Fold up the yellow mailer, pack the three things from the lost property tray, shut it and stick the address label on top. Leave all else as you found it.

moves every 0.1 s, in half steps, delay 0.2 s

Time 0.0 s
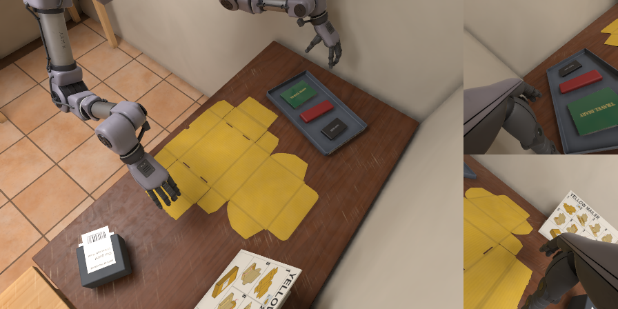C561 R456709336500600500577500437096t515488623i526605624m505606625r484606622l460602603e382689402 L598709475500600500422500563096t515512623i526395624m505394625r484394622l460398603e510680526

hold
R500496500 L500496500
R500484500e500484500 L500484500e500484500
R500468500e500466500 L500468500e500466500
R502454498e500456498 L502454500e500456500
R500446500e500456496 L500448500e502456500
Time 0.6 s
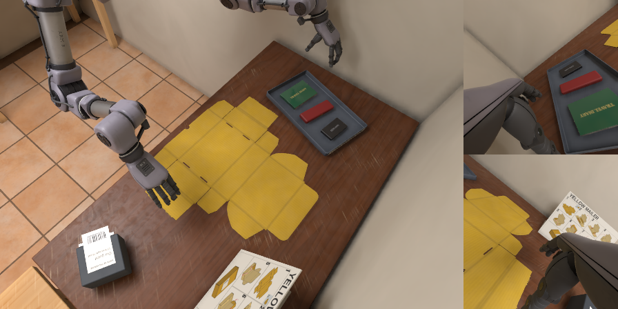C561 R456707336500600500577500437096t515488623i526605624m505606625r484606622l460602603e382688402 L598706475500600500422500563096t515512623i526395624m505394625r484394622l460398603e510679526

R500452500e500458498 L500452500e502458500
R500458500e500460500 L500458500e500458500
R500462500e500460500 L500460500e500460500
R500462500e500460500 L500460500e500460500
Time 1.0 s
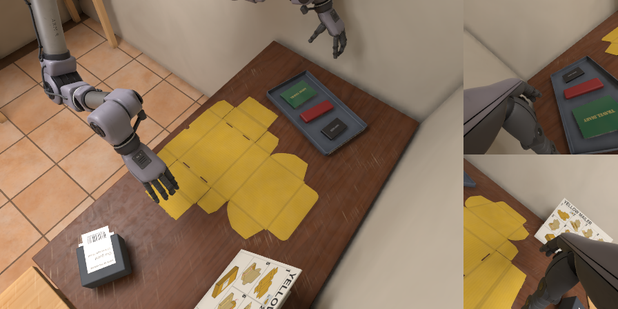C561 R456696335500600500577500437096t515488623i526605624m505606625r484606622l460602603e382678401 L598696475500600500422500563096t515512623i526395624m505394625r484394622l460398603e510669526

R500460500e500460500 L500460498e500460500
R500462500e500462502 L500464500e498462500
R500472500e500462506 L500472500e496462500
R500488500e500476506 L500488500e496478500
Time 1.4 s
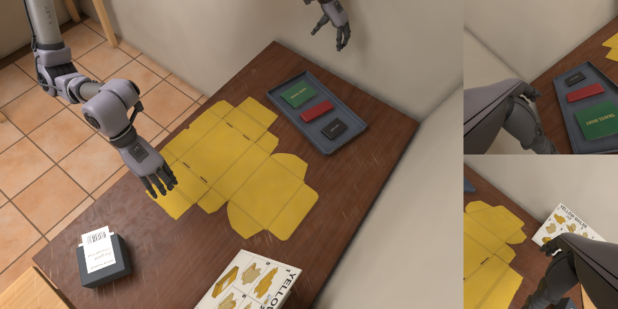C561 R456687335500600500577500437096t515488623i526605624m505606625r484606622l460602603e382670401 L598687474500600500423500563096t515512623i526395624m505394625r484394622l460398603e510661526

hold
hold
hold
hold
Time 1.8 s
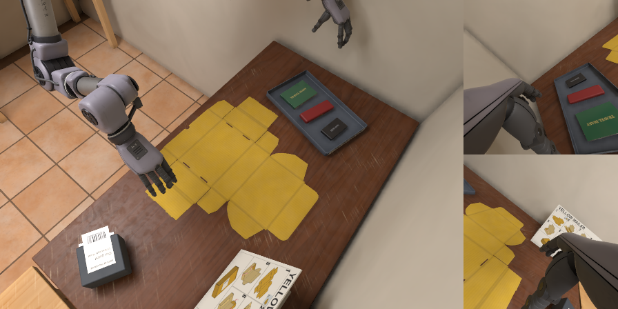C561 R456684336500600500577500437096t515488623i526605624m505606625r484606622l460602603e382664402 L598684474500600500422500563096t515512623i526395624m505394625r484394622l460398603e510655525

hold
B506497498
B518492495
B531486491
B541481488
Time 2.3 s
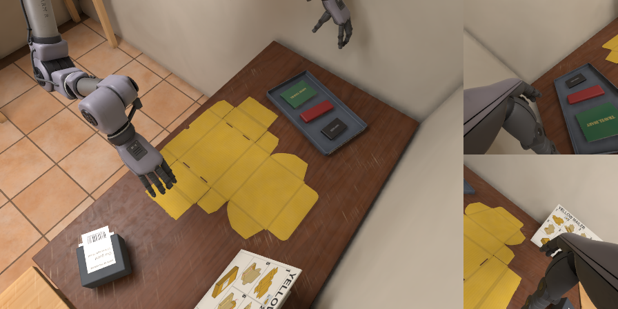C561 R456685334500600500577500436096t515488623i526605624m505606625r484606622l460602603e382664401 L599684473500600500423500564096t515512623i526395624m505394625r484394622l460398603e510655524

B549478486
B552476485
B552476485
B548478486
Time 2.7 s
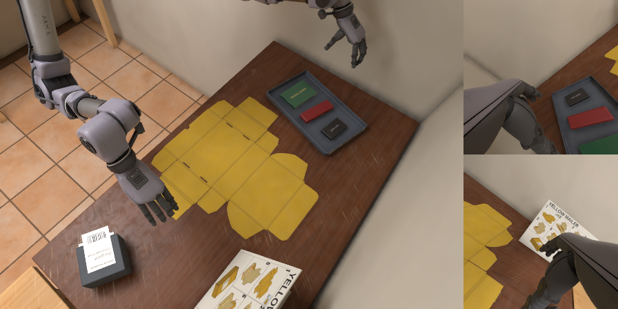C561 R460684313500600500575500434096t515488623i526605624m505606625r484606622l460602603e387664386 L607684446500600500425500566096t515512623i526395624m505394625r484394622l460398603e520655505

B540482489
B529486492
B516492495
R498502504
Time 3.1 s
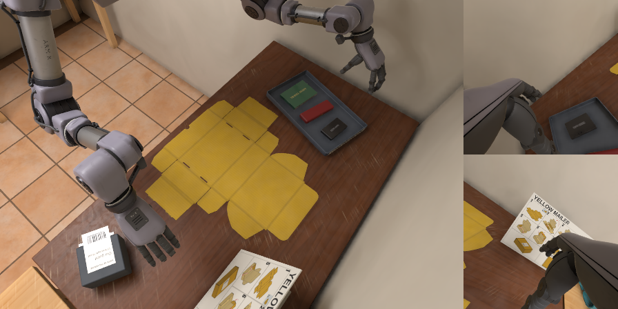C561 R463684292500600500572500431096t515488623i526605624m505606625r484606622l460602603e393664366 L615684419500600500428500569096t515512623i526395624m505394625r484394622l460398603e530655479

hold
hold
hold
hold
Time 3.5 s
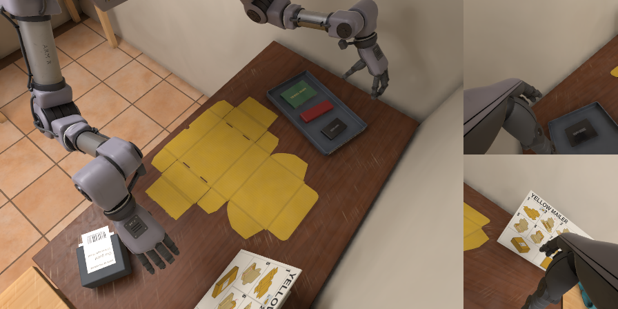C561 R463684290500600500572500430096t515488623i526605624m505606625r484606622l460602603e394664362 L616684416500600500428500570096t515512623i526395624m505394625r484394622l460398603e532655474

hold
R499502526500490498500 L476502493498510500500
R497506554498480496500 L449506485496520500500
R494522574498474496500 L429524482496526500500
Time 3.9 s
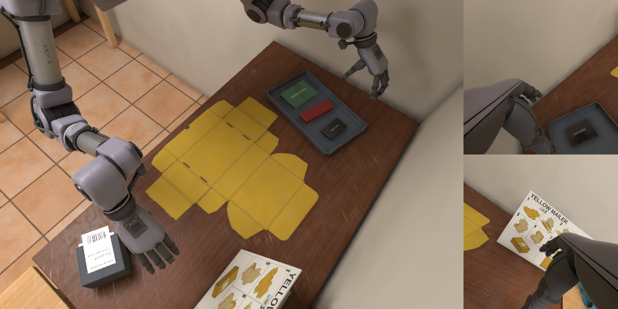C561 R463684290500600500573500431096t515488623i526605624m505606625r484606622l460602603e394664362 L615684416500600500429500570096t515512623i526395624m505394625r484394622l460398603e532655474

R495538584500470494500 L423538478494530498500
R495548586500468494500 L421548478494532498500
R493552584498468494500 L421552478494532500500
R495552584498468492500 L423552478492532500500
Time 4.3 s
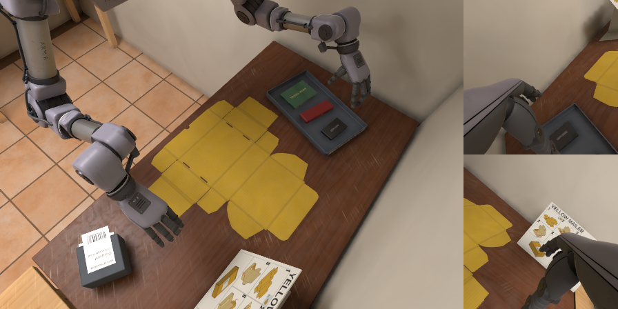C561 R462690307504600499585496448096t515488623i526605624m505606625r484606622l460602603e385666372 L600690411501600496445504584096t515512623i526395624m505394625r484394622l460398603e524661479

R495552582500468492500 L423552478492532500500
R495554582500468494500 L423554478494532500500
R496556580500466494500 L425556476494534500500
R497558582500466494500 L425558478494534500500
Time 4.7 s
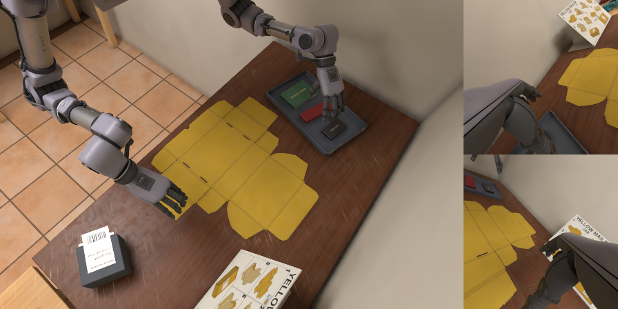C561 R461702326509600499595491471096t515488623i526605624m505606625r484606622l460602603e378667387 L582702406501600491468509594096t515512623i526395624m505394625r484394622l460398603e513666481

R496558580500468494500 L427558480494532500500
R496558578500468494500 L429558480494532500500
R496560578498468494500 L427560478494532500500
R496564576498468494500 L429564478494532498500
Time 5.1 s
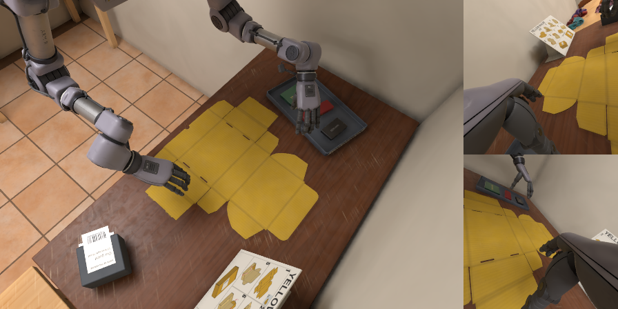C561 R460715344513599501599487496096t515488623i526605624m505606625r484606622l460602603e376667400 L566715401499599487493513599096t515512623i526395624m505394625r484394622l460398603e503669479

R496564568500468494500 L437564482494530498500
R497560554500472494500 L449560485494528500500
R498548536500480496500 L467546490496520500500
R501528518500488498500 L484526493498512500500
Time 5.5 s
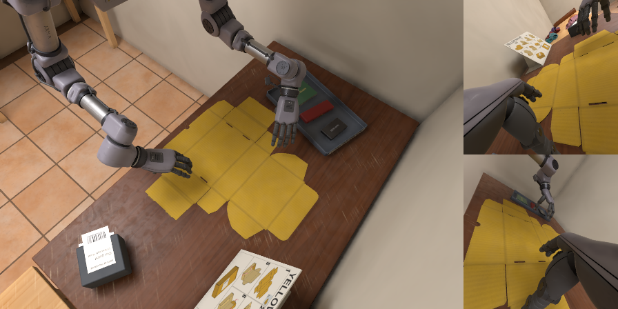C561 R459729360517598504596482520096t515488623i526605624m505606625r484606622l460602603e378667409 L550729396497598483517518597096t515512623i526395624m505394625r484394622l460398603e496671475

L496508498
hold
hold
hold
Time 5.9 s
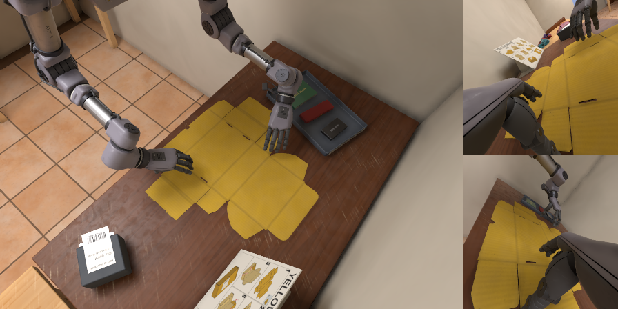C561 R459734363518598505594481527096t515488623i526605624m505606625r484606622l460602603e379667410 L547734395496598481525519595096t515512623i526395624m505394625r484394622l460398603e496671472

R500500500 L500500500
R500504500 L498504500
R500512500 L494512502
R500514500 L492514502
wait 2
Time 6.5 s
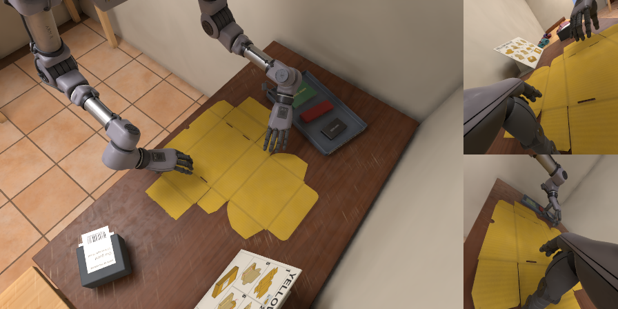C561 R459735363518598505594481527096t515488623i526605624m505606625r484606622l460602603e379667410 L547735395495598482524519595096t515512623i526395624m505394625r484394622l460398603e496671472

hold
R500502500 L500502500
R500508500 L500508500
R500510500 L502510500
R500512500 L502510500
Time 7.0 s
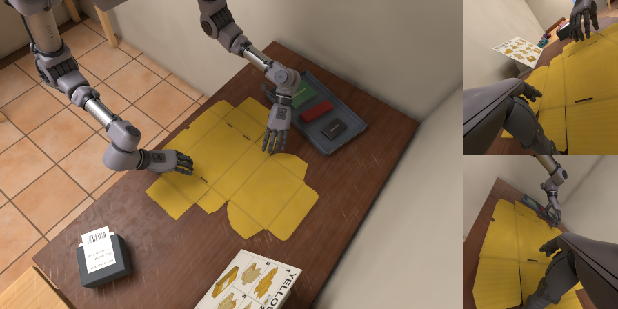C561 R459736363518598505594481527096t515488623i526605624m505606625r484606622l460602603e380667410 L546736395495598482524519595096t515512623i526395624m505394625r484394622l460398603e495671472

R500512500 L500512500
R500510500 L498512500
R500510500 L500510500
R498498500 L500500502
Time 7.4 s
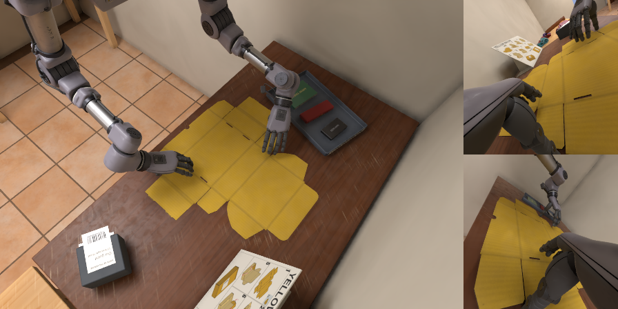C561 R459739363518598505594481527096t515488623i526605624m505606625r484606622l460602603e380668409 L546739395495598482524519595096t515512623i526395624m505394625r484394622l460398603e496671471

R498498502
hold
hold
hold
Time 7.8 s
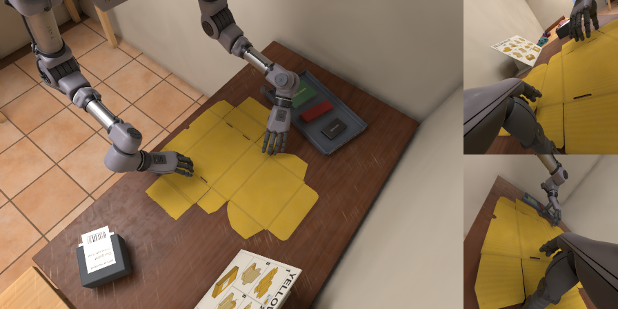C561 R459739363518598505595482527096t515488623i526605624m505606625r484606622l460602603e381668409 L546739395495598482524519595096t515512623i526395624m505394625r484394622l460398603e496671471

hold
R506502502 L492502502
R510506505 L484506501498500502500
R502504508 L484506503
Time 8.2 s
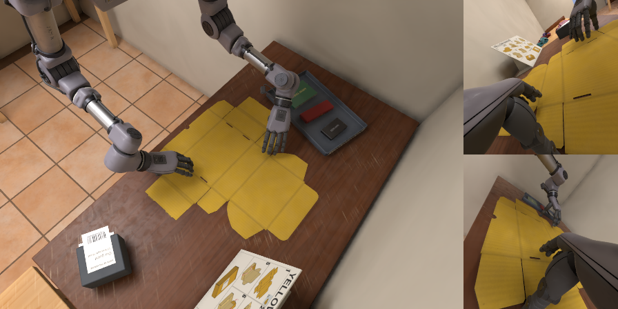C561 R460739363518598505594481527096t515487623i526605624m505606625r484606622l460602603e381668409 L546739395496598482524519595096t515512623i526395624m505394625r484394622l460398603e496671471

R489502515t500503501 L481504509
R474502529502500498500 L473504515t503498501
R464502538 L469504520
R458504542t502502501 L465504522t504498501
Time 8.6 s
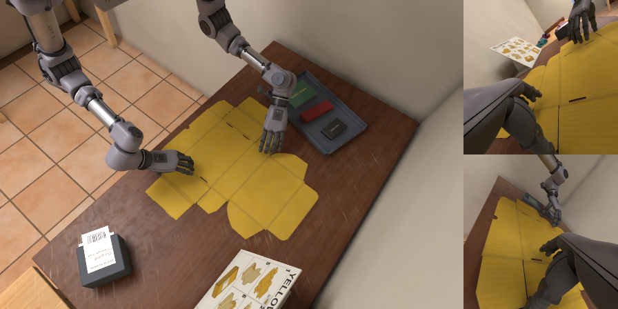C561 R459739365518598505594481527096t514487623i526605624m505606625r484606622l460602603e381667411 L543739396495598481525519595096t513513622i526395624m505394625r484394622l460398603e493671473

R460504542t503502501 L465504520
R468504534 L471504516t505498501
R479504523t504502501 L481504511
R489504511 L490504505
